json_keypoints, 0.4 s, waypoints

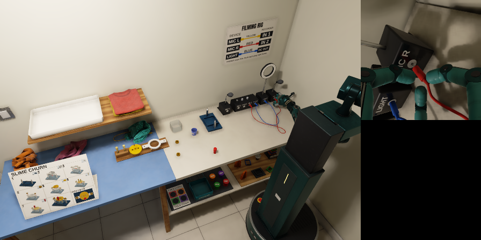R 306 689 841, 9 81 -58, -7 -57 -82, 19, tips 0 -18 137, 15 9 137, -15 9 137. Base. Camera -1076 -577 2196, 27 69 -68, 92 -38 -2
{"arm": {"points": [295.0, 591.7, 909.8, 307.0, 700.4, 856.7, 304.4, 678.1, 824.8], "thumb": [0.0, -17.9, 136.7], "index": [15.3, 8.9, 136.9], "middle": [-15.4, 8.9, 137.0]}, "base": [0.0, 0.0, 0.000]}

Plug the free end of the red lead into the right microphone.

{"arm": {"points": [295.5, 591.3, 905.6, 307.5, 699.7, 852.2, 305.0, 678.1, 821.1], "thumb": [0.0, -15.5, 136.7], "index": [13.5, 7.3, 136.8], "middle": [-13.6, 7.2, 137.0]}, "base": [-0.4, 0.0, 0.001]}
